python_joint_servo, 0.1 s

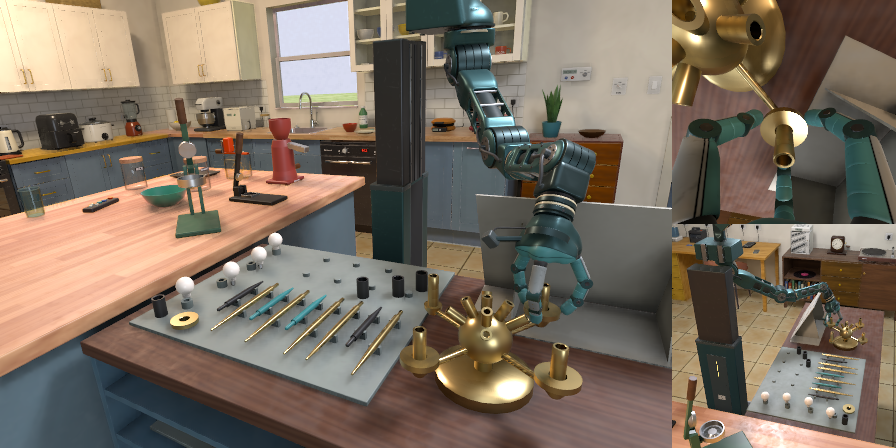R joints 59 52 48 -26 -69 -137, 352 -548 99, 1 0 -100, 17 99 0, 56, tips 0 -37 152, 32 18 152, -32 18 152. Torso joints 745. Base. Camera 387 -1278 481, -48 82 -31, 87 49 -6
arm.servo_j([1.037, 0.908, 0.844, -0.457, -1.212, -2.396])
arm.gripper.move(0.056)
arm.move_thumb(0.000, -0.037, 0.152)
arm.move_index(0.032, 0.018, 0.152)
arm.move_middle(-0.032, 0.018, 0.152)
torso.move(0.745)
base.move(0.000, 0.000, 0.000)

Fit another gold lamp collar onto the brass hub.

arm.servo_j([1.038, 0.920, 0.924, -0.443, -1.295, -2.438])
arm.gripper.move(0.074)
arm.move_thumb(0.000, -0.047, 0.152)
arm.move_index(0.042, 0.024, 0.152)
arm.move_middle(-0.040, 0.023, 0.152)
